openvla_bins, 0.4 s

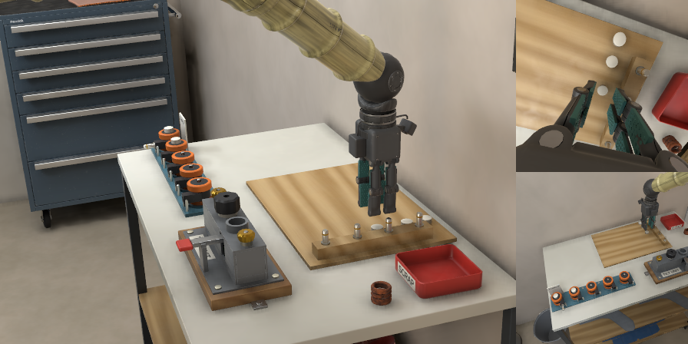R 216 51 1478, 4 92 38, 28 35 -89, 32. Camera 686, -6 -92 -38

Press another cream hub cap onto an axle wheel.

129 130 129 128 128 128 73
